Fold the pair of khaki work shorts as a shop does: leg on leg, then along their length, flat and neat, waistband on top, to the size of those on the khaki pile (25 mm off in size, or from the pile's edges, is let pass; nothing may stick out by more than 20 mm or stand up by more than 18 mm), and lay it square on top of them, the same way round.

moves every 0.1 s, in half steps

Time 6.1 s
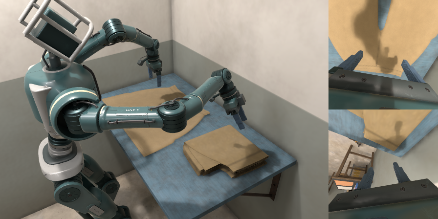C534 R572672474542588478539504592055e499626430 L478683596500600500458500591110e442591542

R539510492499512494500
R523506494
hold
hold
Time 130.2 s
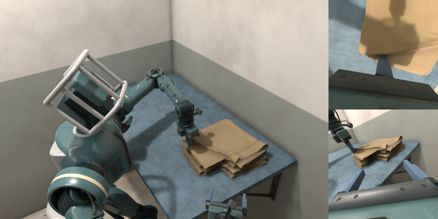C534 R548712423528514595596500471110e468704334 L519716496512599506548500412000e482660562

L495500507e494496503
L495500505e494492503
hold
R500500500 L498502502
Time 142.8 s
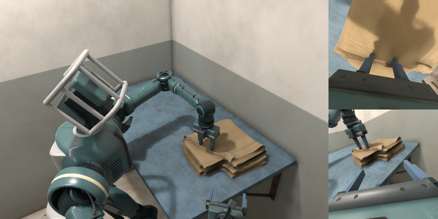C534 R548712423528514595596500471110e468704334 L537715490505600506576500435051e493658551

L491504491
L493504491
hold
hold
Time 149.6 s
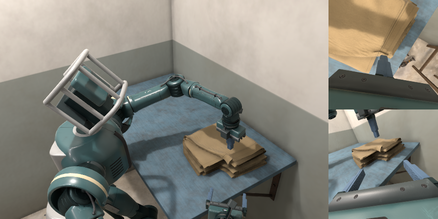C534 R548712423528514595596500471110e468704334 L559699470508599507565500424000e506651523

L513518506
L517528507
L517534505
L513538506
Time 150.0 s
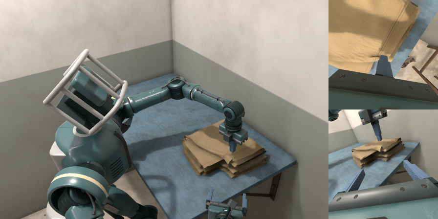C534 R548712423528514595596500471110e468704334 L562705471508599507565500424000e507654523

L509538505
L505534503
L500528500
L495520497
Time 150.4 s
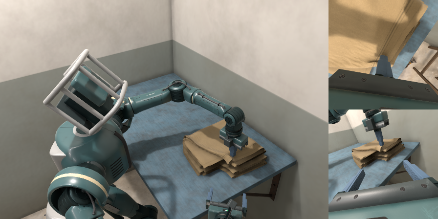C534 R548712423528514595596500471110e468704334 L563712471508599507565500424000e508658523

L493514493
L491510491
L489508492
L491506491
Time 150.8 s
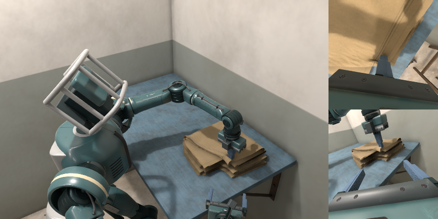C534 R548712423528514595596500471110e468704334 L561714470508599507565500424000e508659523

L493506493
L495508495
L495508497
L498506498
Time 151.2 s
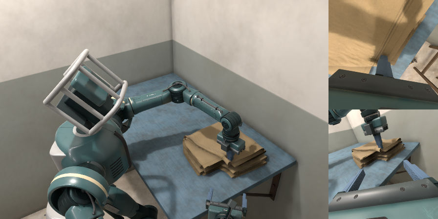C534 R548712423528514595596500471110e468704334 L560715469508599507565500424000e508659523

hold
L500504500
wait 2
L500488500e498490500
L500472502e496480501
L498460502
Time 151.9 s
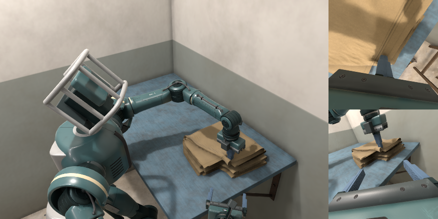C534 R548712423528514595596500471110e468704334 L560713469508599507565500424000e507657523

L493458507
L481456519
L467458532
L458466541
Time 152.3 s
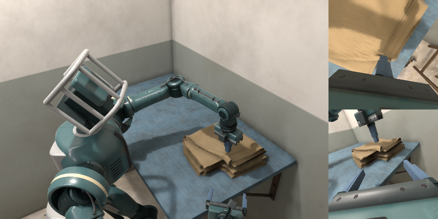C534 R548712423528514595596500471110e468704334 L556704473508599507565500424000e505653528

L452478544
L451486546
L449490547498502500500e463490561
L449492547e461492559
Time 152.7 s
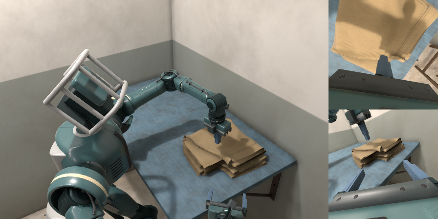C534 R548712423528514595596500471110e468704334 L546700482509599507565500424000e499652540

L447494547
L449496547
L450496544
L454498540502502502500
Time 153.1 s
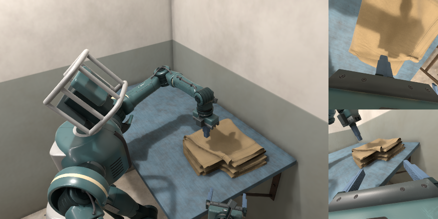C534 R548712423528514595596500471110e468704334 L536699492509599506564499423000e490652552

L457498537
L463500532
L470500527
L482500515
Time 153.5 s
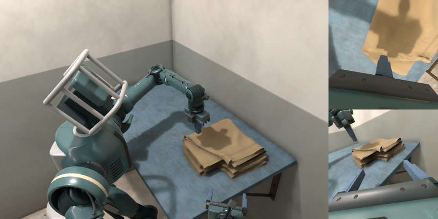C534 R548712423528514595596500471110e468704334 L528699499508599507564500423000e484654559

hold
hold
hold
L497508505
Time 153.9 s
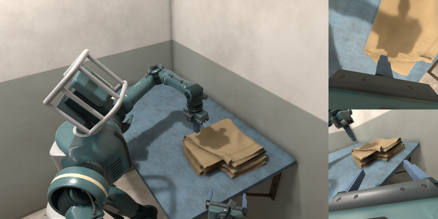C534 R548712423528514595596500471110e468704334 L527699500508599507564500423000e483654559

L492516511
L488524516
L488530516
L492534513
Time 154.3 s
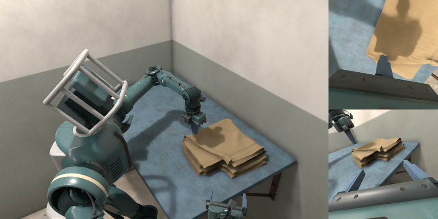C534 R548712423528514595596500471110e468704334 L525704503508599507564500423000e481657562

L495536509
L497536505
L498536502
L500532500e498504502
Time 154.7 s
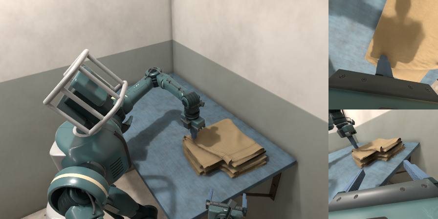C534 R548712423528514595596500471110e468704334 L524712504508599507564500423000e479660563

L500524500
L498514498
L497508496
L495506495
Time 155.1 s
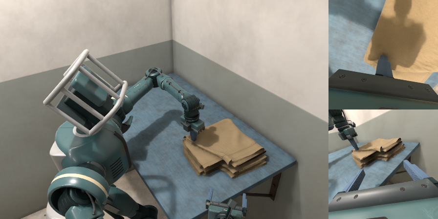C534 R548712423528514595596500471110e468704334 L524715503508599507564500423000e479660564

L491504491
L488504490
L490504489
L493504493
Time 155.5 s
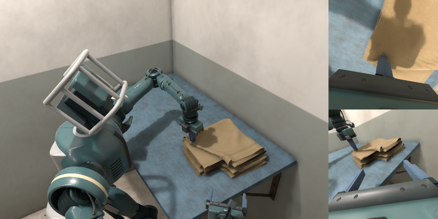C534 R548712423528514595596500471110e468704334 L522715502508599507564500423000e480660563

L493504493
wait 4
L498506498
L498508498
L498510498
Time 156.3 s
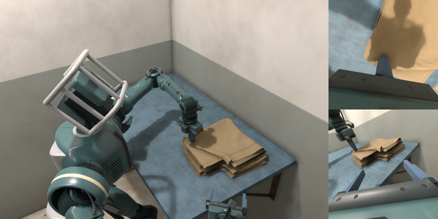C534 R548712423528514595596500471110e468704334 L522715501509599507564500423000e480660563

L498510498
hold
L498510498
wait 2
L496500499
L496488499
L498474498
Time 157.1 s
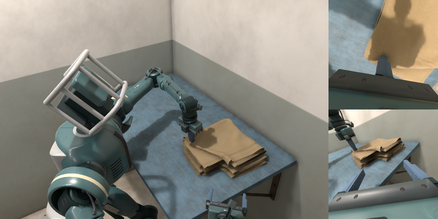C534 R548712423528514595596500471110e468704334 L521714501508599507564500423000e480660563

L500464500498500500510
L504458499499502496500
L508454499501502494522
L514450498503504491500
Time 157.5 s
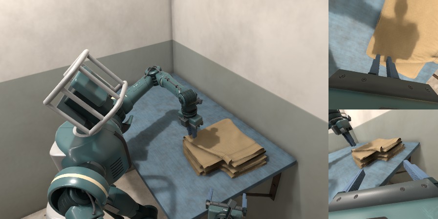C534 R548712423528514595596500471110e468704334 L522705501511599507563499422022e480657563

L522448499503504491517
L528448498503504491500e506472489
L532446495502504489518
L536446494502506488500
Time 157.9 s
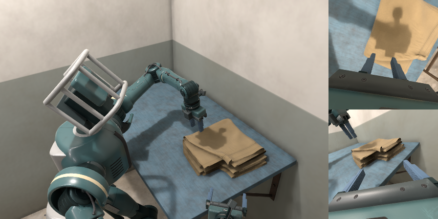C534 R548712423528514595596500471110e468704334 L528693500518598508560496420049e481652561

L538450496502506488519
L540452496502506488500
L541454493502504488517
L543456493504504487500
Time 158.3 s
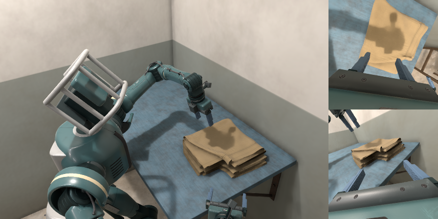C534 R548712423528514595596500471110e468704334 L537683499527596509556492418075e483649557

L547458493504506487515
L547462493502506488500
L547464493502504489513
L545468493502504489500
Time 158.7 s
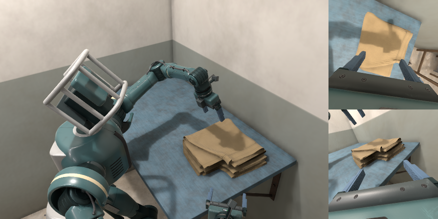C534 R548712423528514595596500471110e468704334 L546675497535593510552489416097e487646553

L545472491502504489508e511482480
L541476491500504490500
L540478494501504492506
L536484494501504494500
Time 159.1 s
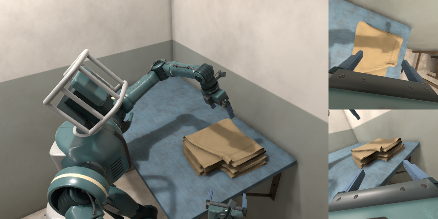C534 R548712423528514595596500471110e468704334 L555670496541591509549487414110e489643549

L530488495501502494500
L515492496
L506496499502500498500
L500500500
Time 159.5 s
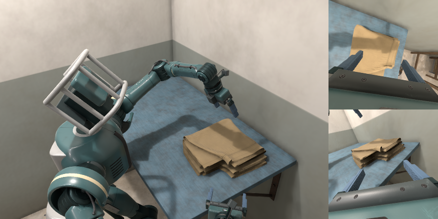C534 R548712423528514595596500471110e468704334 L558669495543590510548486414110e491642547

hold
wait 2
L491506497498500502493
L481512495499500504483
L475518494499500506500
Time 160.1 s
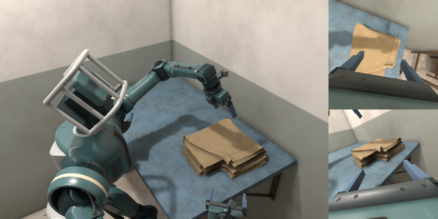C534 R548712423528514595596500471110e468704334 L556670494542590509549486414099e490643547

L470520493499500508481
L468524491498500511500
L466526489498500511482
L464528489498500511500
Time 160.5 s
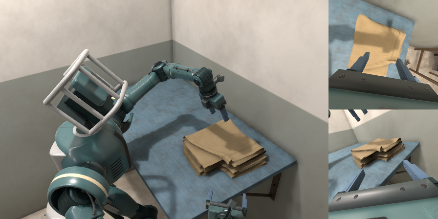C534 R548712423528514595596500471110e468704334 L549675493536593508549489414072e490644549

L462530488498500511479
L462534488498500512500
L462538488498498514476e497506507
L462540488496498515500
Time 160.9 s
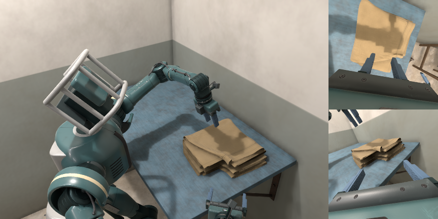C534 R548712423528514595596500471110e468704334 L542682490528596507551492414042e490646550

L462542488496500513474
L462544488498500512500
L464546489498500514476
L468544489496500515500
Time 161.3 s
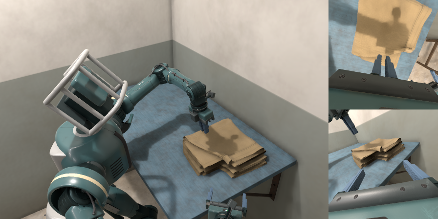C534 R548712423528514595596500471110e468704334 L534691488519598506551495414007e490649551

L470546489496500515500
L470546489498500512500
L472546488498500511500
L476544492497500509500
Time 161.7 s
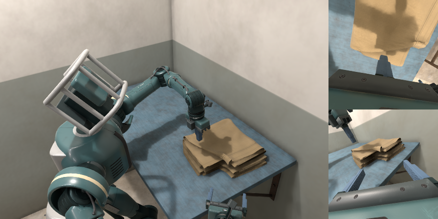C534 R548712423528514595596500471110e468704334 L527701486510599504552498415000e491654552

L479544493499500508500e502512502
L485542494499500506500e502508500
L491540495499500504500
L498538498
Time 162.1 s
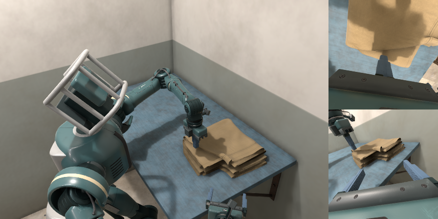C534 R548712423528514595596500471110e468704334 L524710484505600503552500415000e491656552

L498534500
L498528500
L500524500
L500514500
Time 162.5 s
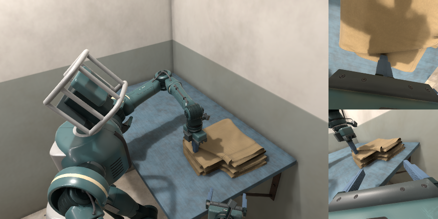C534 R548712423528514595596500471110e468704334 L524716484505600503552500415000e492659552

hold
L500504500
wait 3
L498504500
L496506503
L495506507
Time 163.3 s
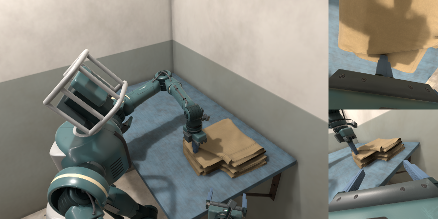C534 R548712423528514595596500471110e468704334 L524716485505600502552499415000e491659553

L493506509500500502500
L492504511
L490504514
L490504514
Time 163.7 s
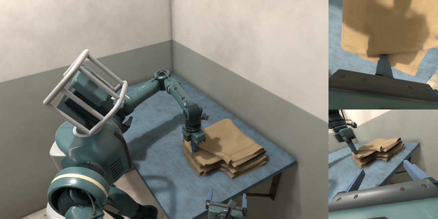C534 R548712423528514595596500471110e468704334 L523716486505600502552499415000e490660554

L492504511
hold
hold
L498504502
L498496502
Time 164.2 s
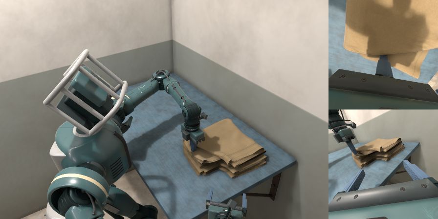C534 R548712423528514595596500471110e468704334 L522716487505600502552499415000e489660555

L498486500
L500474498
L499466496500500500514
L502462498502500498500
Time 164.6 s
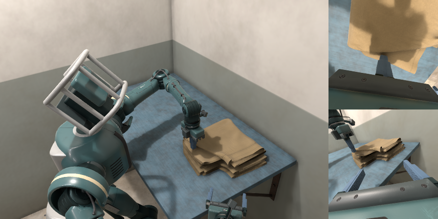C534 R548712423528514595596500471110e468704334 L522712487505600503552500415000e489658555

L504458497501500494537
L508456497503502491500
L512454496502502489540e499474494
L515452496502502488536e499472492
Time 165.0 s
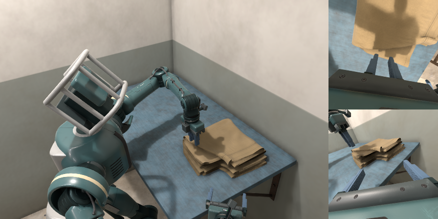C534 R548712423528514595596500471110e468704334 L523702486510599504551498414034e489654554

L515454496502502488540
L517456495502502489539
L520458497502502489540
L522462497502502489538
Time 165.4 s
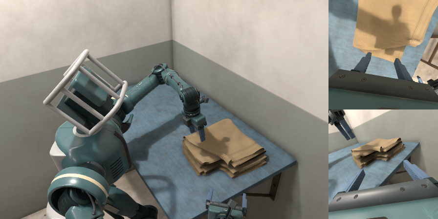C534 R548712423528514595596500471110e468704334 L527693485518598505550495413070e489650552

L520468497503502491540
L518474497501500494500
L514478498501500494500
L508486499
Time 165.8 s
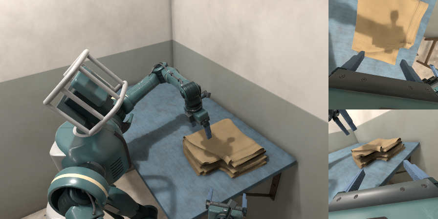C534 R548712423528514595596500471110e468704334 L530687485524597506549493413106e490647551

hold
hold
hold
R499498494 L495494505498500500500
R496494488 L487486510
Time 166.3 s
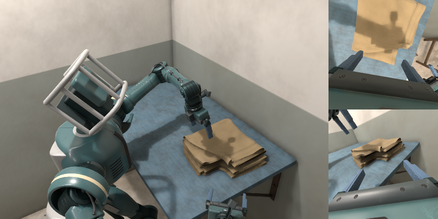C534 R548712423528514595596500471110e468704333 L530686485524597506549493413110e489647551

R496490485 L480478513496500501500
R495488483 L476474514496502501500
R495488479 L475472518494502501500
R492486477 L473468518494500503500
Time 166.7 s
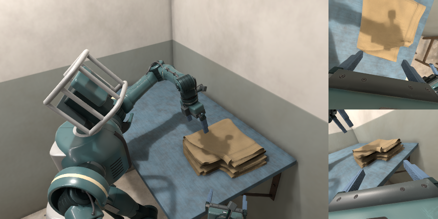C534 R547710419528514595596500471110e466703331 L526681488524597502548490413110e485647555

R492486475 L471468521494500503500e473490520
R494486475 L471468519496500501500
R494488477 L473470518496500501500
R495490481 L476472516494500503500
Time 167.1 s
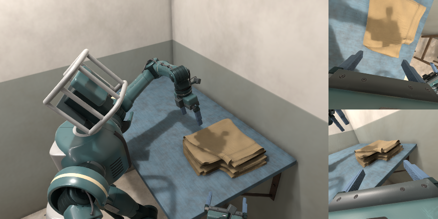C534 R546707414528514595596500471110e463701328 L520674492523597499548488413110e480645559

R495490483 L480476513
R496492486 L484482513498500500500
R499496492 L491490506498500500500
hold
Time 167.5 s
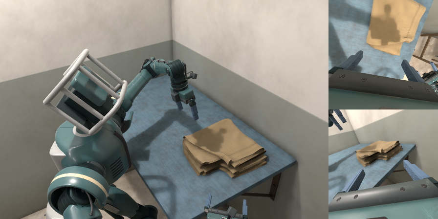C534 R545705411528514595596500471110e462700327 L516670495522597497548486414110e477645561

L500500500
hold
hold
hold
